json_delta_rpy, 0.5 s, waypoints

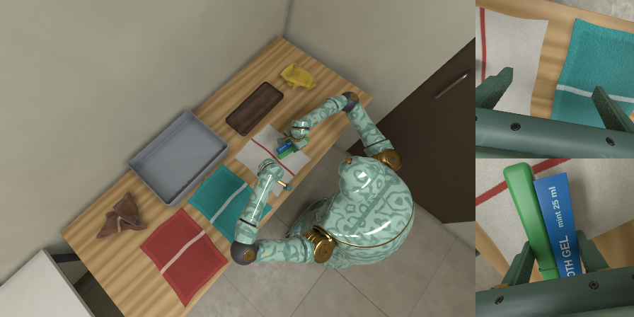R 521 -75 58, 0 -1 -100, 98 -21 0, 55. L 472 190 162, 0 0 -100, 0 100 0, 110. Base. Camera 379 428 1180, 25 -22 -94, -72 -70 -2

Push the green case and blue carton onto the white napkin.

{"right": {"position": {"x": -0.1, "y": 85.1, "z": -5.4}, "rotation": {"roll": 0.1, "pitch": -0.2, "yaw": 12.4}, "grip": 0.48}, "left": {"position": {"x": -0.2, "y": -0.2, "z": 0.1}, "rotation": {"roll": -0.1, "pitch": -0.1, "yaw": 0.0}}}
